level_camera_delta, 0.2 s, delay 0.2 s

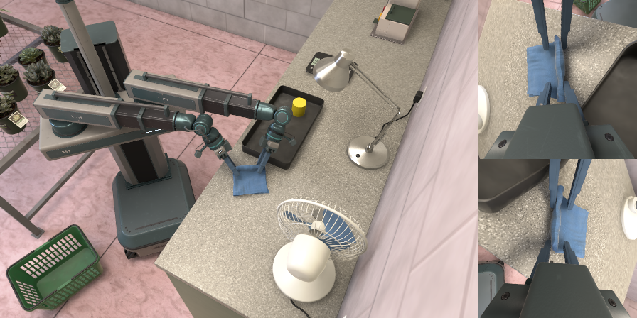R -46 1196 781, 48 81 -34, 15 -46 -87, 25. L 46 1197 795, -38 81 -45, -17 42 89, 25. Camera 1225, -2 82 58, 100 3 0

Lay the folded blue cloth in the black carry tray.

R501499497499500499500 L500499497499500501500
